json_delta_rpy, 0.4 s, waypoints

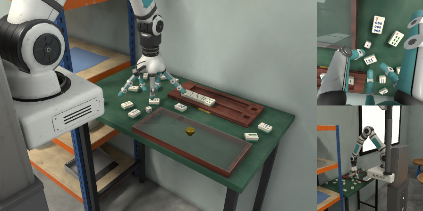R 498 62 69, 0 -1 -100, 64 77 -1, 51, tips 0 -34 147, 113 -37 129, 20 27 146, -20 27 147, -113 -37 129. Base. Camera -209 -632 612, 63 58 -52, 68 -73 1

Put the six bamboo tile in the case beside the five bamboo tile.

{"arm": {"position": {"x": -34.4, "y": 37.6, "z": -3.5}, "rotation": {"roll": 0.3, "pitch": -0.1, "yaw": 44.1}, "grip": 0.33, "thumb": {"thumb_x": 0.0, "thumb_y": 0.1, "thumb_z": 0.0}, "index": {"index_x": -0.6, "index_y": 0.2, "index_z": 0.5}, "middle": {"middle_x": 0.4, "middle_y": 0.2, "middle_z": 0.7}, "ring": {"ring_x": -0.2, "ring_y": 0.1, "ring_z": 0.1}, "little": {"little_x": 0.1, "little_y": 0.0, "little_z": 0.1}}}
